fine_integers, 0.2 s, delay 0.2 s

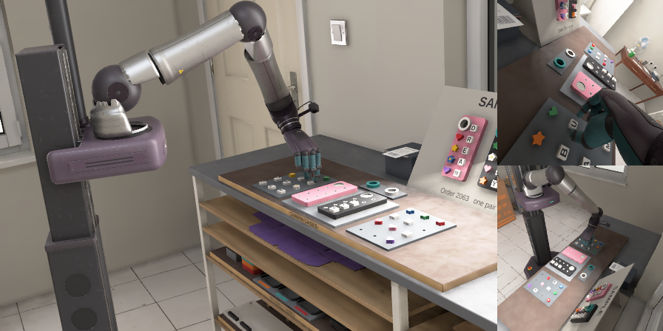R 547 153 50, 0 -1 -100, 34 -94 1, 13, tips 15 27 125, 15 66 126, 7 44 74, -10 40 66, -21 39 60. Base. Camera 145 -1604 639, 12 95 -29, 98 -16 -10
54673,15290,4998,30886,5394,10,1309,1502,2695,12493,1536,6634,12568,668,4374,7425,-1024,3980,6606,-2100,3861,5974,0,0,0

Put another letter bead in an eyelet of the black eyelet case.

54772,15301,3857,30888,5402,11,1310,1488,2709,12492,1532,6616,12567,663,4380,7428,-1032,3979,6585,-2117,3935,5899,6,1,0
